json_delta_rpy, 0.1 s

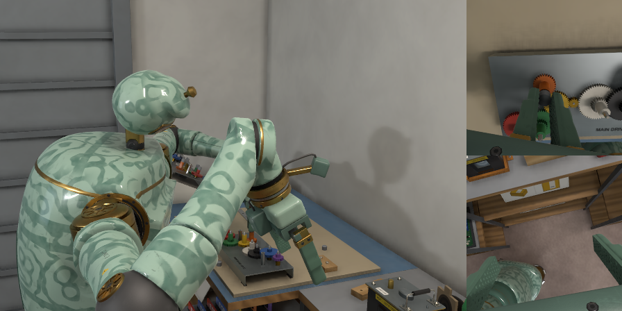R 399 -293 316, 39 14 -91, 34 -94 0, 110. L 351 413 96, 0 0 -100, 9 -100 0, 14. Base. Camera 292 -1085 680, 0 97 -24, 100 0 0

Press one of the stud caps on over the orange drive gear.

{"left": {"position": {"x": 0.2, "y": 0.0, "z": -1.8}, "grip": 0.00}}
